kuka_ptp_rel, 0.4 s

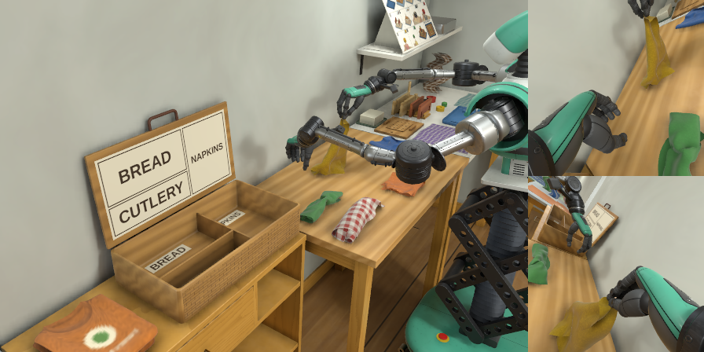R joints 84 31 -80 84 85 -31 -7, 613 51 1022, 25 35 -90, 51 75 43, 0, tips 16 43 124, 24 49 125, 4 50 127, -13 47 122, -28 49 109. L joints 60 59 -48 73 99 -59 -42, 603 355 946, 10 -9 -99, -74 66 -14, 35, tips 15 -22 125, 21 -72 125, 4 -72 125, -12 -72 122, -28 -74 109. Torso joints 271. Base. Camera -218 1688 1712, 53 -71 -46, -80 -59 0

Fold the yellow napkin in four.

R: PTP_REL {A1 -3.74, A2 5.78, A3 -0.02, A4 0.50, A5 6.77, A6 0.74, A7 -10.52}
L: PTP_REL {A1 1.65, A2 -0.25, A3 -5.11, A4 6.11, A5 -6.11, A6 3.15, A7 11.42}
L: GRIP(35.4)
SET_torso({t1 -1.3})
